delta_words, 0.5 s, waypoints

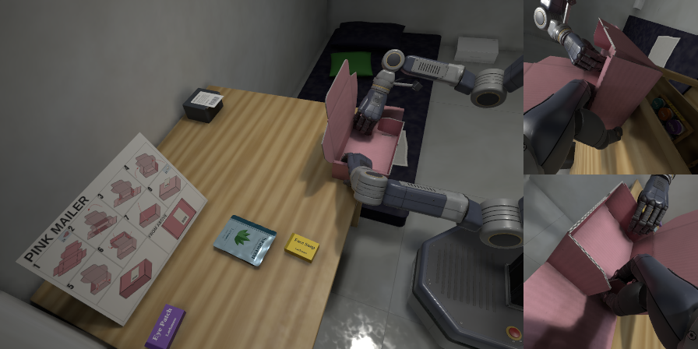R 263 813 858, -23 97 6, -42 -4 -91, 0, tips 20 43 122, 21 55 127, 5 52 124, -12 48 120, -27 47 109. L 166 802 646, -37 85 39, -48 18 -86, 26, tips 15 -26 124, 21 -67 125, 4 -67 125, -12 -68 121, -27 -70 110. Base. Camera 1613, -10 76 65, 99 14 0

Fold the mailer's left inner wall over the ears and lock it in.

R right 3 down 19 away 6 tipaway 1 cw 1 tipright 1 open 1t501531482i498475488m500490495r501497499l500500500 L right 1 away 2 tipaway 1 cw 1 tipright 2 close 13t500493500i500509500m500508500r500506500l500510500 B500500500
